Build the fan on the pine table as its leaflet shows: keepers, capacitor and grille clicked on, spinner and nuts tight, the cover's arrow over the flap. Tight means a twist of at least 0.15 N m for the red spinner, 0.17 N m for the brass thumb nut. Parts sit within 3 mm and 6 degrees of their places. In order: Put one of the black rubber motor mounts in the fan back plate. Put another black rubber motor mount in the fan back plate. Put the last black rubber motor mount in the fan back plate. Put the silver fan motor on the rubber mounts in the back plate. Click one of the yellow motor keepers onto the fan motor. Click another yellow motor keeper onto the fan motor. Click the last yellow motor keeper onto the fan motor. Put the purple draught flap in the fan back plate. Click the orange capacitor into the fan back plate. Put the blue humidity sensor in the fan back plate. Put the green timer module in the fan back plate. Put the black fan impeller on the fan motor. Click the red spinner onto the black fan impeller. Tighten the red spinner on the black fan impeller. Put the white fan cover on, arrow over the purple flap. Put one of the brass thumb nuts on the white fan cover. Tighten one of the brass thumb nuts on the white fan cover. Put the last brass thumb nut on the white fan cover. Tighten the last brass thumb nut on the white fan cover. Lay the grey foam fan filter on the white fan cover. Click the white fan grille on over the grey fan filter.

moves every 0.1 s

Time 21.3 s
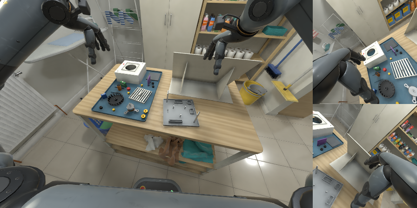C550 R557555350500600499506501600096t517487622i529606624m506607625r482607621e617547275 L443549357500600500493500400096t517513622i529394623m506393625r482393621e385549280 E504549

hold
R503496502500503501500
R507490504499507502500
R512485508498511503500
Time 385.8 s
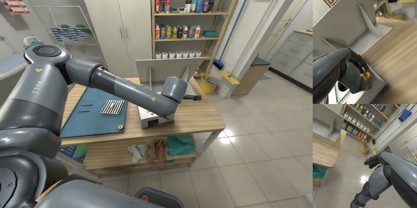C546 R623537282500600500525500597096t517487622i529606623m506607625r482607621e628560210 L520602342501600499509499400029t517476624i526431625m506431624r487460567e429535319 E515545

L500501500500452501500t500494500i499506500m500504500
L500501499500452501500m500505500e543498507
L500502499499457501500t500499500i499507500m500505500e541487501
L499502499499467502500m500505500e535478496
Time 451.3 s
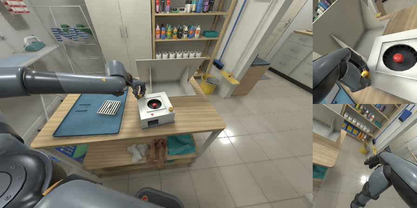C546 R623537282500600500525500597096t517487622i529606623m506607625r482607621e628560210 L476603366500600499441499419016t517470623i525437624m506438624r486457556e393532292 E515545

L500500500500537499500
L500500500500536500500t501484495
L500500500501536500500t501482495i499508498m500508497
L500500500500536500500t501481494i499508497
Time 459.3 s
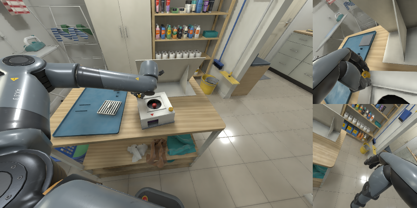C546 R623537282500600500525500597096t517487622i529606623m506607625r482607621e628560210 L476603366500600500576500435015t516470623i525437624m506438624r487459561e413539313 E515545

L500501501500514500500t503478493i499509497m500511496
L500500501501528500500t503480493m500510496r500499497e480494485
L500500500501541500500t503481493i499508497m500509496
L500500500500547500500t503482494i499507498r500499498
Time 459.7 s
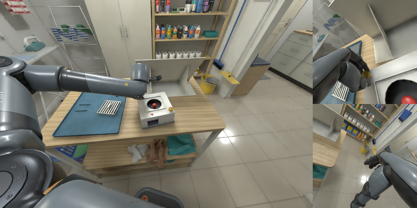C546 R623537282500600500525500597096t517487622i529606623m506607625r482607621e628560210 L476602366500600500538500408016t516470623i525437624m506438624r487459558e405537307 E515545

L500500500500548500500r500499498
L500500500500548500500t503480494
L500500500500548499500t503479493i499508497r500499499e481492474
L500500500500547499500
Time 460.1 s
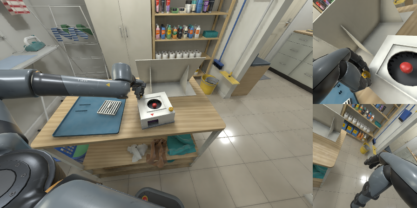C546 R623537282500600500525500597096t517487622i529606623m506607625r482607621e628560210 L476603366499600499468499405016t517470623i525437624m506438624r486457556e395535295 E515545

L500500499501545499500
L500500499501542499500t502479493i499510497m500510496
L500500500500538500500t502477492m500511495
L500500500500537500500i499511497m500512495
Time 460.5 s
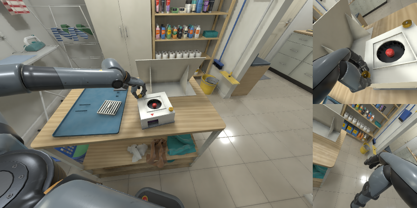C546 R623537282500600500525500597096t517487622i529606623m506607625r482607621e628560210 L476603366499600500419499441016t517469623i525437624m506437624r486457556e393533292 E515545

L500500500500538500500
L500500500500538500500
L500499499500541500500t503479493i499510497m500511496
L500499499499545500500t502481494i499509497m500510496
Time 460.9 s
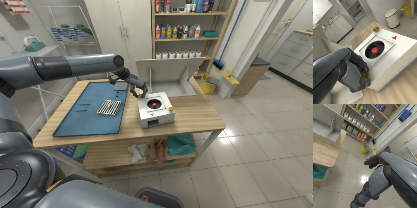C546 R623537282500600500525500597096t517487622i529606623m506607625r482607621e628560210 L476603366500600501400500497016t516469623i525437624m506437624r486457556e397535298 E515545

L500499499499540500500t501491498i500504499m500505498
L501499499500530500500t500501500i500499500m500500499
L501498499500512500500m500499500
L500498499499494501500t500501500i500498500m500498500
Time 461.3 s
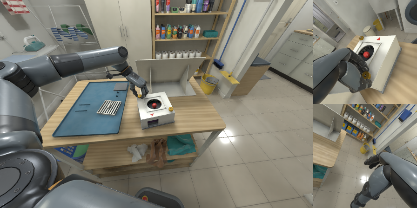C546 R623537282500600500525500597096t517487622i529606623m506607625r482607621e628560210 L476602366501600500404501528020t516473624i525436624m506436624r486457556e403540305 E515545

L500498499500476501500t500500499i500497500m500497500
L500499499500462501500t500502500i500496500m500496500
L500500499500457500500t500503499
L500500499500458500500t500502500
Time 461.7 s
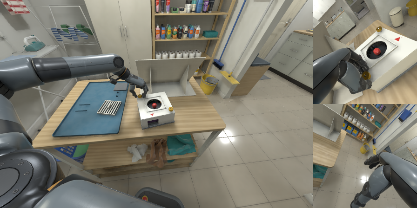C546 R623537282500600500525500597096t517487622i529606623m506607625r482607621e628560210 L476602366499600500402499482025t516474623i525433624m506433624r486457556e396536297 E515545

L500500500500460500500i500499500m500498500r500501504
L501500500501461500500i500499500r500501505
L501500500501462500500t501501500i500498500r500501505
L501500500501462499500m500499500r500501505
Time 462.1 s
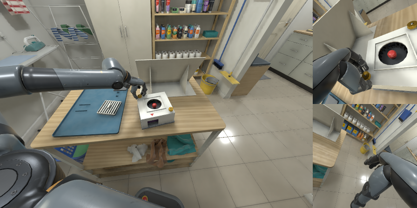C546 R623537282500600500525500597096t517487622i529606623m506607625r482607621e628560210 L476602366499600499434499425029t517476623i526431624m506431624r487458561e392534291 E515545

L501500500501460500500r500501505
L501501500500458500500r500501504e508501511
L501500501501455500500
L501500501501453500500r500500501
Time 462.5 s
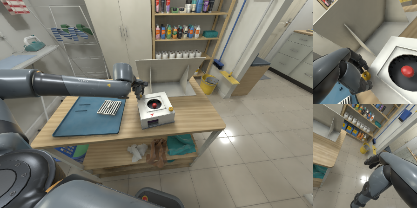C546 R623537282500600500525500597096t517487622i529606623m506607625r482607621e628560210 L477602366500600499484500401030t517476623i526430624m506430624r487460566e395535295 E515545

L500501501500452500500r500500501
L499500502500452501500t500496500i500504500m500505500
L499501501500452501500
L500501500499457501500m500505500e532504526
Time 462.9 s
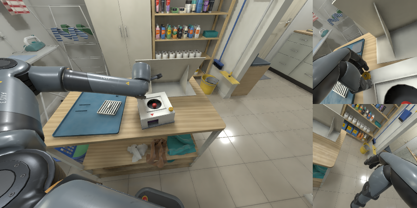C546 R623537282500600500525500597096t517487622i529606623m506607625r482607621e628560210 L476602366501600500560500420023t517474623i525433624m506434624r487460567e406539308 E515545

L500502499499468501500t500502500i500504500m500505500
L500501499500480501500
L500501500499491501500t501503501i500504500
Lt502492499i500502499m500503498r500500499
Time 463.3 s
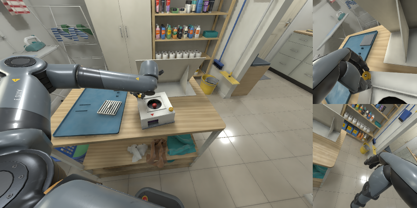C546 R623537282500600500525500597096t517487622i529606623m506607625r482607621e628560210 L476602367500600500579500438020t515474623i525437624m506438625r487460567e414540313 E515545

Lt503480495i499507497m500508496r500500497
Lt504470489i499512495m500512493
L500500500500500500500t503476491i499511496m500511495r500500497
L500500500500501500500t504475490i499512496m500512494r500500497
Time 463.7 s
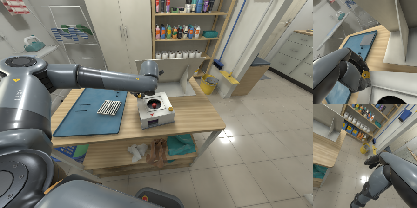C546 R623537282500600500525500597096t517487622i529606623m506607625r482607621e628560210 L476603366500600500578500438015t515470622i525438623m506439623r487460563e413540313 E515545

L500500501500507500500r500500497
L500500501500514500500t503481494i499509498m500510496r500500497
L500500501500527500500r500500497
L501500500500541500500t503479493i499510497e471493477
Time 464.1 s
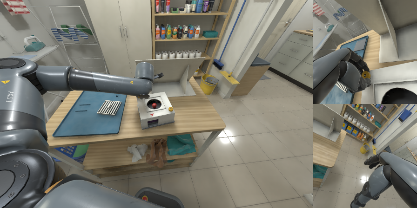C546 R623537282500600500525500597096t517487622i529606623m506607625r482607621e628560210 L476603366500600500562500422015t516470622i525438624m506439623r487459560e409539310 E515545

L501500500500547500500t503477492i499510496m500511495r500499497
L501500500500548500500t503479493i499509497m500510496
L501500499500548499500t503480493
L500500499500548499500i499508497r500499499
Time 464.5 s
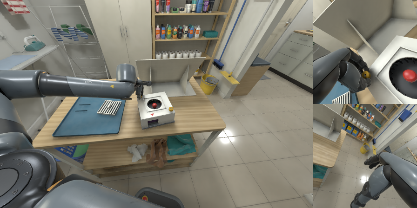C546 R623536282500600500525500597096t517487622i529606623m506607625r482607621e628560210 L477602366499600500486499401015t516470622i525438624m506439624r487459557e396537297 E515545

L500500499500546500500
L501500499500544500500e493491487
L501500499500541499500
L500500499500538499500t502479493i499510497m500511495r500499500
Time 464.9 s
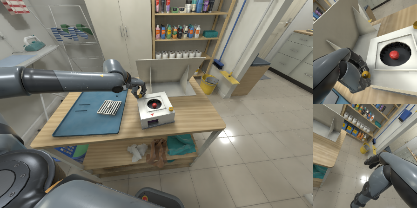C546 R623536282500600500525500597096t517487622i529606623m506607625r482607621e628560210 L476602366500600500429500429015t516470622i525437624m506439624r486458557e392533291 E515545

L500500499500538500500
L500499499500538500500
L500499499500538500500e509510516
L500499499500541500500
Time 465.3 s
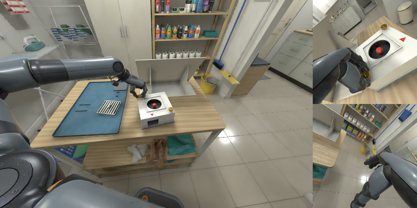C546 R623537282500600500525500597096t517487622i529606623m506607625r482607621e628560210 L476603366500600500404500471015t516470622i525438624m506439624r486457557e395535295 E515545

L499499499500545500500t502480494m500510496
L500499499500540500500t501490497i500505498m500505498
L500499499500530500500t500501500i500500499m500501500
R500499499 L499498498t500501500i500499500m500499500
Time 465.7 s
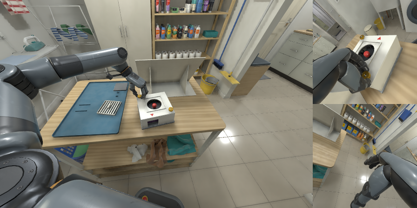C546 R623537282500600500525500597096t517487622i529606623m506607625r482607621e628560209 L476603366500600500405500530018t516472623i525437623m506438624r486457557e402541304 E515545

L499497498500496500500t500501500i500498501m500498500
L500497499500477501500t500501500i500498501m500498500
L500499499500462501500t500502499i500497500m500497499e482484478
L500500500500457500500t500503499m500497499
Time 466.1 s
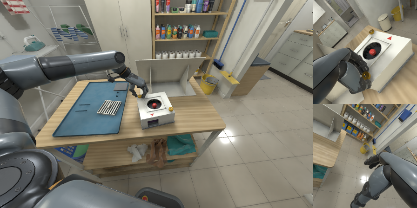C546 R623536283500600500525500597096t517487622i529606623m506607625r482607621e628560210 L476602366499600500400499491023t516474622i525434624m506434624r486457557e398538300 E515545

L501500500500457500500t500502500
L501500500500459500500
L501500500501461499500i500499500m500498500r500501502
L501500500501463499500t501500501i500498501m500498501r500502506
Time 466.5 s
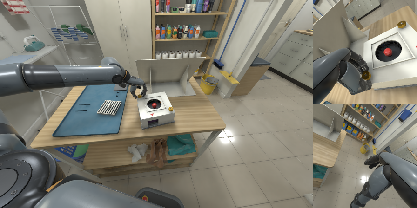C546 R623536283500600500525500597096t517487622i529606623m506607625r482607621e628559210 L476602366499600499419499442026t515475623i525433624m506433623r486457557e393534292 E515545

L502500500501462499500m500498501r500503507
L501500500501460500500t501501501m500498501r500502506
L501500500501458500500i500499500r500501504
L501500501501455500500r500500503
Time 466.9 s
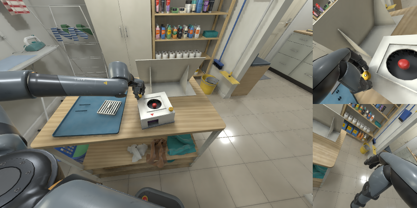C546 R623536283500600500525500597096t517487622i529606623m506607625r482607621e628559210 L476602366500600499466499406029t516476624i526431625m506430625r487460564e393536293 E515545

L501500501501453500500e518505524
L501500501500453500500
L500500501500453500500t500494500i500505500m500505500
L500501500500452501500e534505531
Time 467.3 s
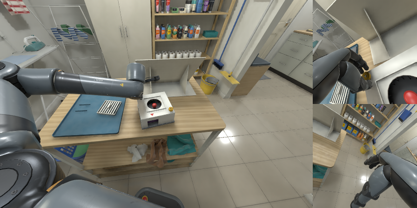C546 R623536283500600500525500597096t517487622i529606623m506607625r482607621e628559210 L476602366501600500544499410025t517474624i525433625m506432625r487460566e402539304 E515545

L500502500500456501500t500494500i500505500m500505500
L501502500500467501500t500498500i500501500m500501500
L500501500499479501500t501490497i500504498m500503498r500500499
L499501500499490501500t503481493i499508497m500508496r500500497
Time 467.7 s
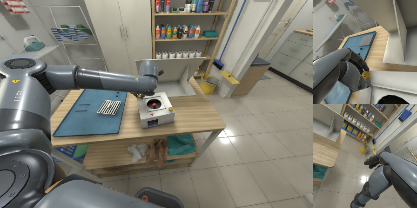C546 R623537283500600500525500597096t517487622i529606623m506607625r482607621e628560210 L476602366500600500578500437018t515471623i525436624m506436624r487460566e412541313 E515545

Lt504475490i499512496m500511495
R500500500 Lt505473489i499513496m500511495r500500497
Lt505473490r500500497
L499499501500503500500i499513496
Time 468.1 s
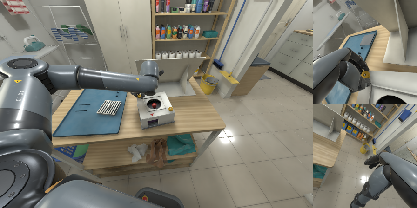C546 R623537282500600500525500597096t517487622i529606623m506607625r482607621e628560210 L476603366500600500578500438015t515469623i525437624m506437623r487460562e413541313 E515545

R499500501 L499499501500509500500r500500497
L499500501500519500500t504474490i499512496m500510496r500500497
L499500501500534500500t503476491m500509497
L500500501500544500500t503477492i499510497m500508497r500499498e468491474
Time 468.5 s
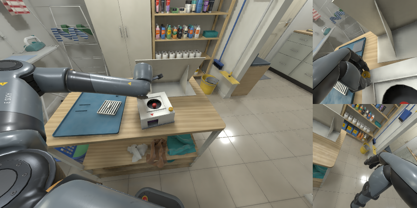C546 R623537283500600500525500597096t517487622i529606623m506607625r482607621e628560210 L476603366500600500550500413015t516469623i525437624m506438623r487460559e407540309 E515545

R499499500 L500500501500548500500t503478492r500499498
R500500500 L500499500500549500500t503479493i499509497m500507497
L500499500500549500500t503480493r500499499
L500500500500548500500t502480493
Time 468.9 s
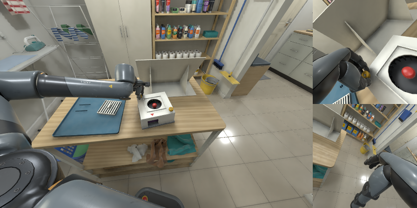C546 R623537282500600500525500597096t517487622i529606623m506607625r482607621e628560210 L477603366499600499480499402016t516469623i525437624m506438623r487458557e395537297 E515545

L500499500500546499500t502481493m500506497r500498499
L500499500500544499500
L500499500501541499500t502480493m500508497e500491496
L500499500501538499500t502478493i499511497
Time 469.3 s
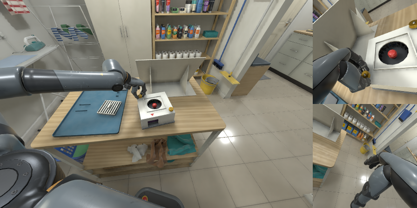C546 R623537282500600500525500597096t517487622i529606623m506607625r482607621e628560210 L476603365500600500426500433016t516469623i525437624m506437623r486457556e392534291 E515545

L500499500500538500500t502477491i499512496m500509496
L500499500500538500500e508508514
L501499500500539500500t502478492i499511496m500509496
L501499500500543500500
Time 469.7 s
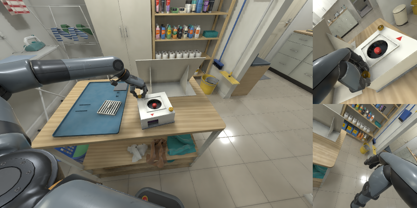C546 R623537282500600500525500597096t517487622i529606623m506607625r482607621e628560210 L476603366500600501401500485015t515469623i525437624m506437623r486457556e395536296 E515545

L501498500500544500500t502484495i499508498m500506498
L501498499499537500500t501494498i500503499m500502499
L501498499499525500500t500501500i500499500m500499500
L501498499500507500500i500499500
